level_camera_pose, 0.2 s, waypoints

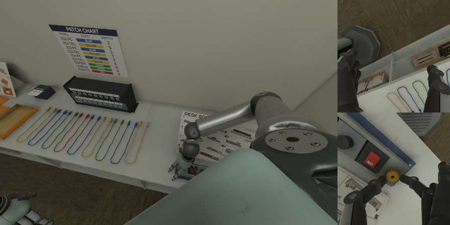R 86 762 240, -4 100 -1, -84 -4 -54, 24, tips 0 -23 145, 23 87 141, 0 19 147, -23 80 145. L -504 629 32, 1 100 0, -71 1 70, 126, tips 0 76 145, 23 -74 147, 0 -74 147, -23 -74 147. Base. Head -30 50. Camera 839, 0 77 64, 100 0 0
R522690310496600499416496446024t500500500i500500500m500500500r500500500 L374657258501600500429501570126t500500500i500500500m500500500r500500500 B500500500 E500500

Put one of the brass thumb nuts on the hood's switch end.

R522689310496600499416496446035t500495500i500511492m500506500r500515491
